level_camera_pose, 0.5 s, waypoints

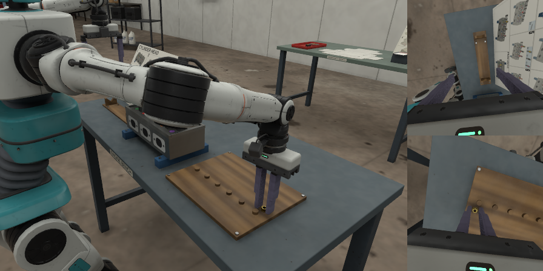R 159 488 616, 0 100 -1, -71 0 71, 22. L -409 289 1278, 0 100 0, 80 0 59, 128. Base. Camera 504, 0 43 90, 100 -1 0
R540622404500600499429500571022 L398572569500600500580500559128 B500500500

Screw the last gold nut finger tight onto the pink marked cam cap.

R540622404500600500429499571000 L398572570500600500580500559128
